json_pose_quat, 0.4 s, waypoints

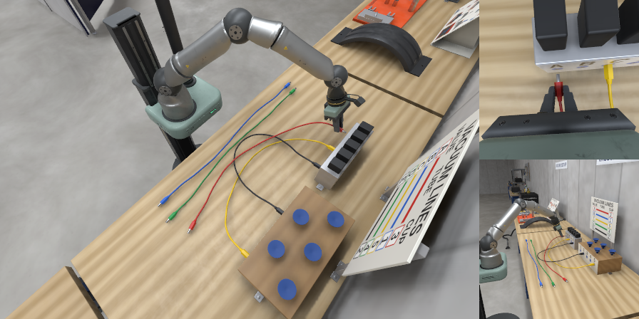R 670 329 64, 37 0 -93, 0 -100 0, 16. Base. Camera 793 -344 822, -37 34 -86, 74 67 -6
{"arm": {"position": [0.670, 0.329, 0.064], "rotation": [0.001, 0.982, 0.003, 0.189], "gripper": 0.016}, "base": [0.000, 0.000, 0.000]}

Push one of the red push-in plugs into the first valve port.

{"arm": {"position": [0.674, 0.329, 0.062], "rotation": [0.001, 0.981, 0.000, 0.193], "gripper": 0.000}}
